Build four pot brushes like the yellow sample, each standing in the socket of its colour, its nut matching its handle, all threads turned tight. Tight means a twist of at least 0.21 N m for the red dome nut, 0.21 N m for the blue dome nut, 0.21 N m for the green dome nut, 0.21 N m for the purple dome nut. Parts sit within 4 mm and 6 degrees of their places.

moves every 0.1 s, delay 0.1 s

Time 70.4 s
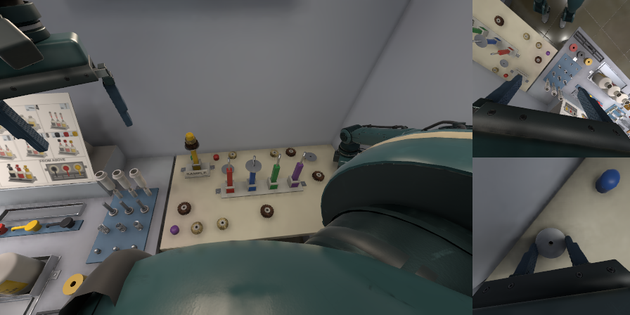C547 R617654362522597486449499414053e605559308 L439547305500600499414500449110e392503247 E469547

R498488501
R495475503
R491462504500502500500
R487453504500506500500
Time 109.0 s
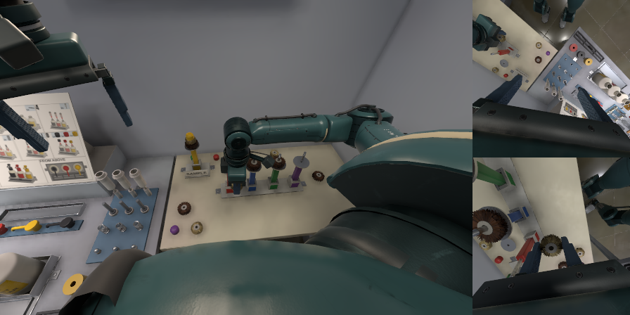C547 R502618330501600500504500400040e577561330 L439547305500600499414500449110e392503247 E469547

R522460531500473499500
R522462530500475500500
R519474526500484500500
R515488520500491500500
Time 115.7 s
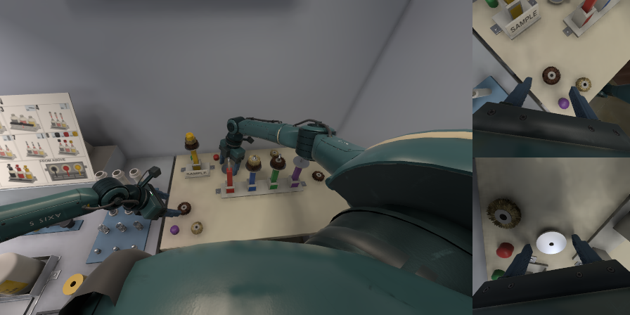C547 R491654373482597483566499425079e550575331 L447638320537587531566499425074e387552251 E469547

L501500500
hold
R500499500500500500462
L500500500
hold
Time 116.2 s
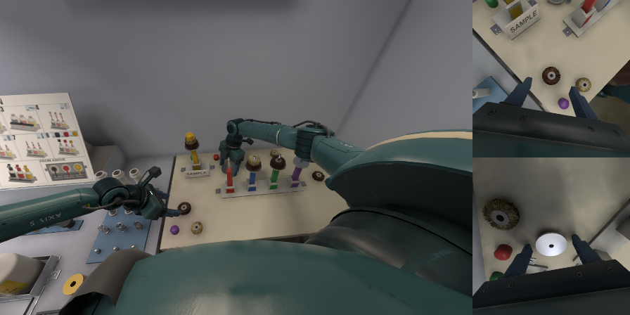C547 R491655373482597483566499425074e549575331 L447638320537587531566499425074e387552251 E469547

hold
hold
hold
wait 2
R500495500
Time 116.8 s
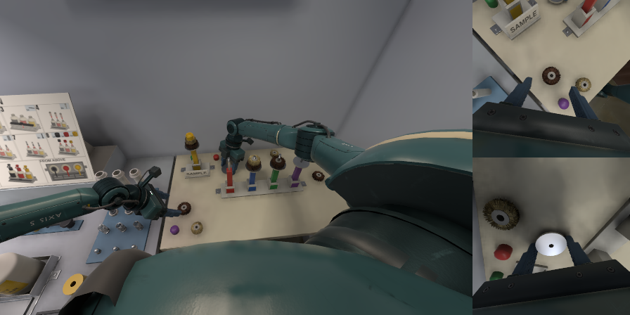C547 R491655373482597483566499425057e549575331 L447638320537587531566499425074e387552251 E469547

R500488500
R500474500
R500460499
R500449499e519477508
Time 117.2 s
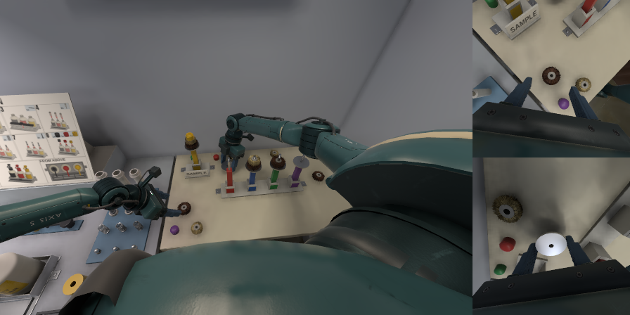C547 R491647373482597483566499425057e552573332 L447638320537587531566499425074e387552251 E469547

R500445497500500500500
R501443495
R501444492
R502449483
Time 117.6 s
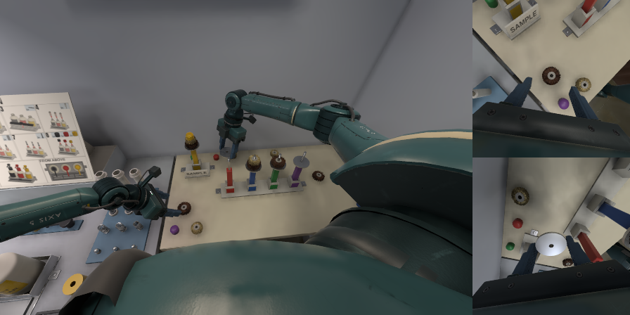C547 R491623371482597484566499425057e560564335 L447638320537587531566499425074e387552251 E469547

R503455474
R504457467
R504457465e518482499
R504458465e515483499
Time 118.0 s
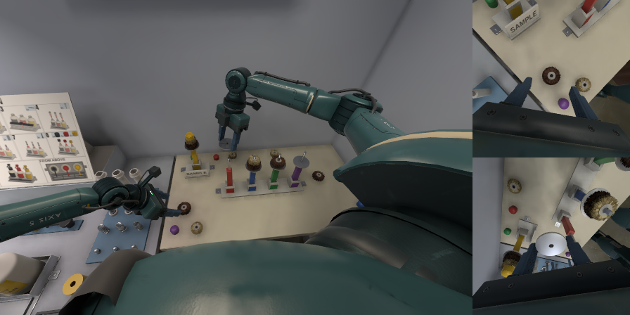C547 R492604360482597484566500425057e568557335 L447638320537587531566499425074e387552251 E469547

R504463467
R503485474
R501509484
R500523493
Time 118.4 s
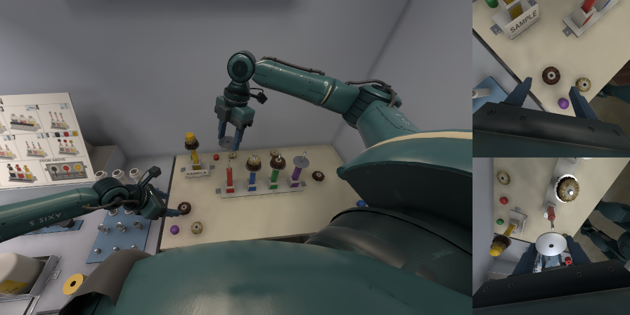C547 R494593348482597484566499425057e573552334 L447638320537587531566499425074e387552251 E469547

R500525498
R500519499
R500510500
hold
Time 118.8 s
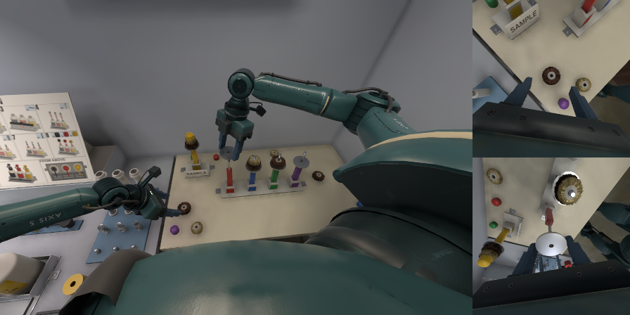C547 R494602346482597483566499425057e575555332 L447638320537587531566499425074e387552251 E469547

hold
hold
R500501500
R500503500
R500506500
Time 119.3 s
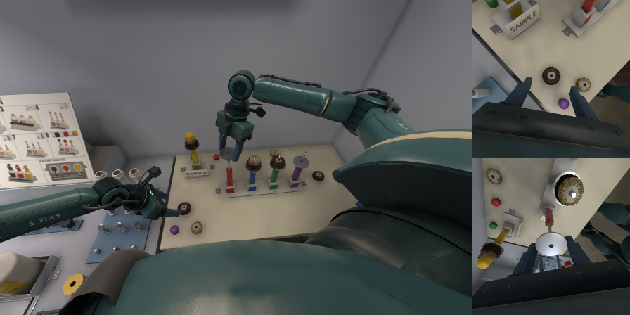C547 R494602346482597483566499425057e575556332 L447638320537587531566499425074e387552251 E469547

R500507500
R500508500
R500507500
R500505500
